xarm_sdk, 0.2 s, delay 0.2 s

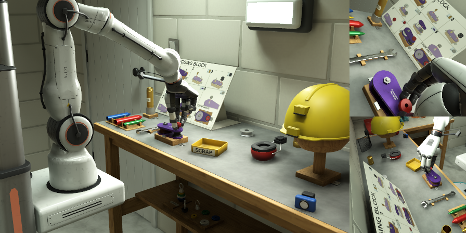R 531 28 84, 0 0 -100, 90 43 0, 21, tips 21 46 176, 33 88 178, 9 89 177, -14 61 79, -31 59 72. Base. Camera -511 -1127 533, 64 72 -26, 74 -67 -1
arm.set_servo_cartesian([531.1, 28.0, 83.6, -179.9, 0.1, 115.7])
arm.set_gripper_position(131)
arm.move_thumb(20.8, 46.1, 175.9)
arm.move_index(33.5, 88.1, 177.9)
arm.move_middle(8.8, 88.7, 177.2)
arm.move_ring(-14.1, 60.7, 79.4)
arm.move_little(-31.2, 59.1, 72.1)
base.move(0.0, 0.0, 0.0)

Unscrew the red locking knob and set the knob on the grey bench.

arm.set_servo_cartesian([532.3, 27.9, 84.3, -179.8, 0.1, 146.3])
arm.set_gripper_position(38)
arm.move_thumb(22.1, 61.5, 171.3)
arm.move_index(32.0, 79.3, 175.2)
arm.move_middle(8.7, 82.1, 174.8)
arm.move_ring(-14.2, 60.3, 79.6)
arm.move_little(-30.7, 59.1, 72.0)
base.move(-0.1, -0.1, 0.0)
